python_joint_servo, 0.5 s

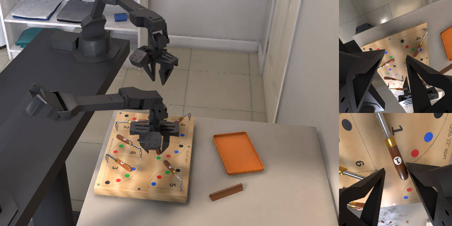R joints 40 44 59 0 76 118, 479 -120 33, 1 1 -100, 98 19 1, 39. L joints 45 34 53 0 89 -72, 433 95 155, 4 -5 -100, 89 -45 6, 40. Camera 742 -1190 1034, -16 78 -61, 97 22 3
right.servo_j([0.695, 0.763, 1.033, 0.004, 1.328, 2.068])
right.gripper.move(0.039)
left.servo_j([0.787, 0.591, 0.931, 0.001, 1.557, -1.254])
left.gripper.move(0.040)

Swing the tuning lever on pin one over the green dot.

right.servo_j([0.695, 0.762, 1.005, 0.004, 1.360, 2.061])
right.gripper.move(0.040)
